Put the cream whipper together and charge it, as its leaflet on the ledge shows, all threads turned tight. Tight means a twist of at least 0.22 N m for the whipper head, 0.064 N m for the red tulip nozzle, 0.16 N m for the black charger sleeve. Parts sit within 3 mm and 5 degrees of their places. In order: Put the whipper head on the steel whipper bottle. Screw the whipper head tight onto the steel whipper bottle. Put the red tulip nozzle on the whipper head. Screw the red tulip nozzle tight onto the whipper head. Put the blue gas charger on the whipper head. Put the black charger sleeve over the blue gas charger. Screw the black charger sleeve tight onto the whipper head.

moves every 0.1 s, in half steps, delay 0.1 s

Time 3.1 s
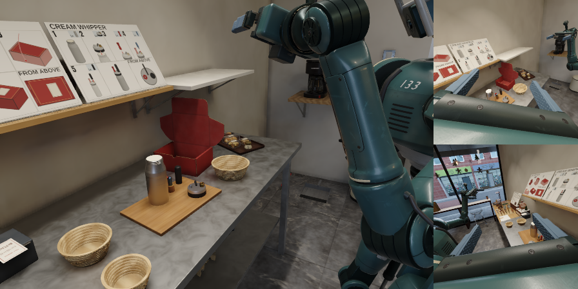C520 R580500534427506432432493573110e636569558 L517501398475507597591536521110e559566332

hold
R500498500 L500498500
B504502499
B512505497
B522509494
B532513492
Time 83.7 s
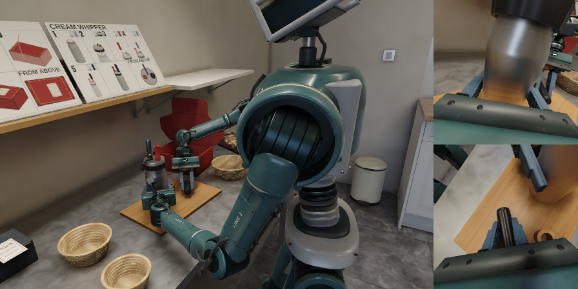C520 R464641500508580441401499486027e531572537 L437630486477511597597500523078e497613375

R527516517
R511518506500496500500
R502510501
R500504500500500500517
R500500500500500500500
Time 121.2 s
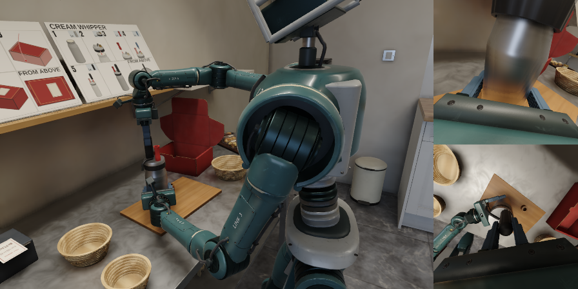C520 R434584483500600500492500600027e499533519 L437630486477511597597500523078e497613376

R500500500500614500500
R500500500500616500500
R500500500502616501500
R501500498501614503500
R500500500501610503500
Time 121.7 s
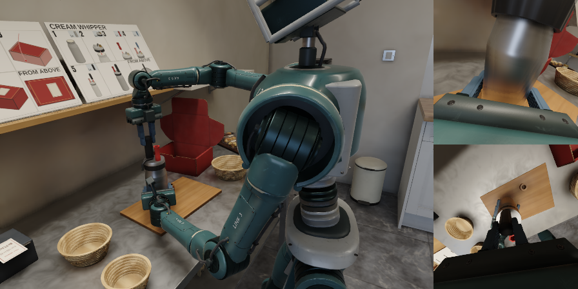C520 R434584483501600500582500557027e499532519 L437630486477511597597500523078e497613376

R500500500499604502500
R500500500500600500500e501488498
R500500500502594501500
R500500500502584501500
R500500500500564500500
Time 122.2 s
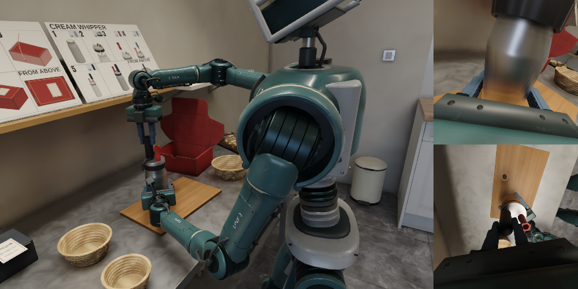C520 R434584483500600500595500468027e499530519 L437630486478511597597500522078e497613376

R500500500499546502500
R500500500499524502500
hold
hold
R500500500500502500515 L500500500500498500528
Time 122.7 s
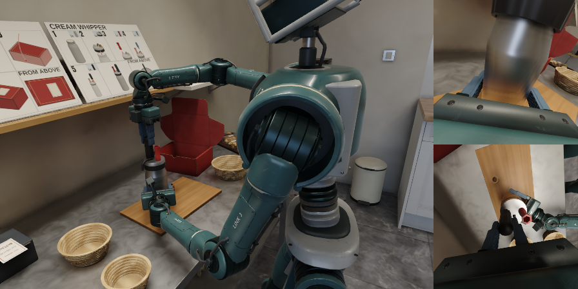C520 R434584483500600499579500438027e499530519 L437630486478511597597500522078e497613376

hold
hold
hold
hold
hold
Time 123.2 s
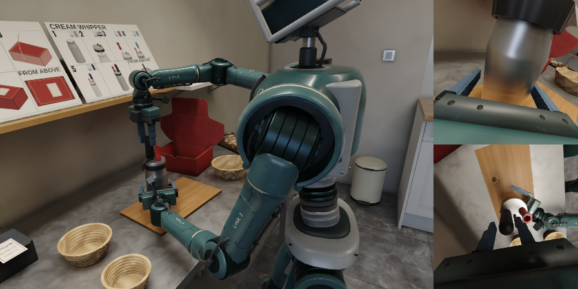C520 R434584483500600499578500438042e499530519 L437630486477511597597500523106e497613376

R500496500 L500500496
R500474500 L506492476
R502448501502498501505 L514482453
R510438499503490506500 L520474434
R523444496502482513507 L523468424
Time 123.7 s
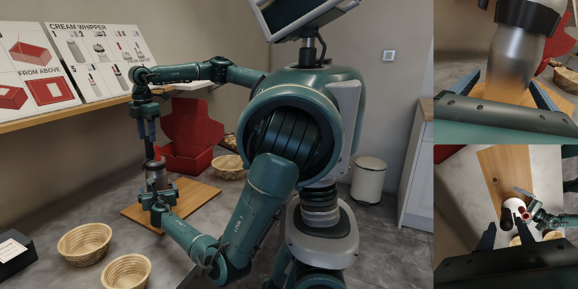C520 R434579483500600500578500438046e500527519 L439628481477511597597500523106e498614369

R531458497502476517500 L524468419
R536470497503470520507 L525468420
R538476498505468521500 L525468420
R538476498506468522506 L524468422
R538478498507470520500 L520470429
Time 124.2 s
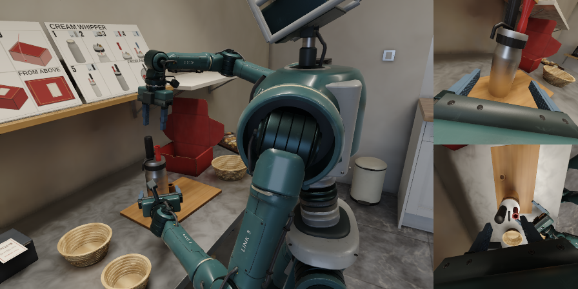C520 R442568482483599501589516458060e509523528 L445620460477511597597500524106e502614346

R536478497510472519504 L517476443
R531482497509476516500 L508486468
R524486497507480513500 L503496490
R513492500 L500500500
hold
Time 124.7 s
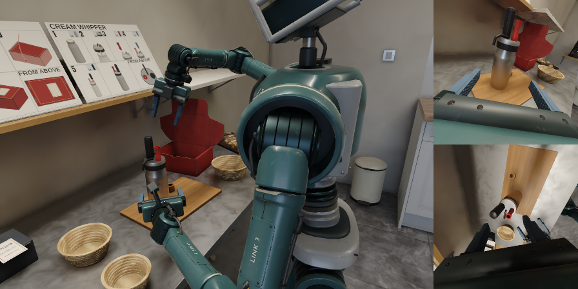C520 R451563481467594503592533482070e519521534 L448615448477511597597500523106e505611334

R500500500500500500500
hold
hold
hold
hold
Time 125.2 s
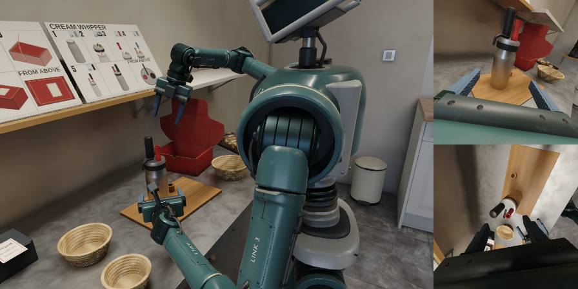C520 R451563481466594503592534483070e520521535 L448615448477511597597500523106e505611334

hold
hold
hold
hold
hold
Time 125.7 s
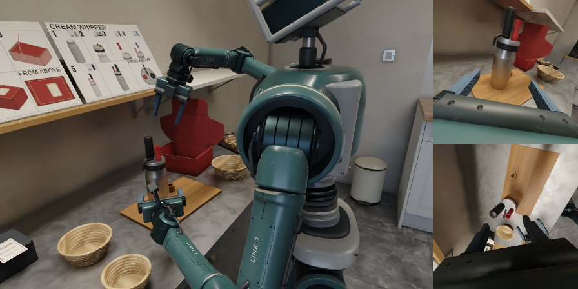C520 R451563481466594503592534483070e520521535 L448615448477511597597500523106e505611334

done
